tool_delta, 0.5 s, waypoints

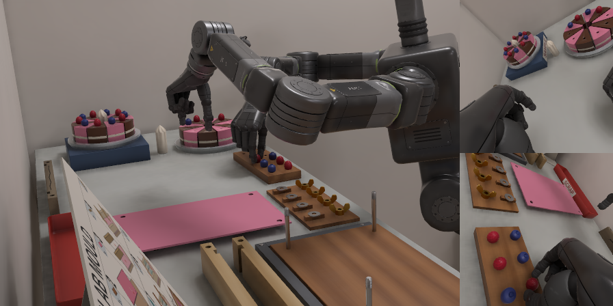R 35 440 1484, 0 100 0, -46 0 -89, 10, tips 15 28 124, 15 63 126, 7 43 74, -10 40 66, -21 39 60. L -103 324 1394, 0 100 0, 67 0 -74, 53, tips 15 -1 124, 15 -93 125, 6 -44 74, -10 -40 66, -21 -39 59. Base. Camera 1337, -2 28 96, 100 7 0

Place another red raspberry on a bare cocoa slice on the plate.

R500500500500500500490t501507500i502490499m500500500r500500500l500500499 L500500500500500500501t500501500i500500500m500500500r500500499l500500500 B500500500
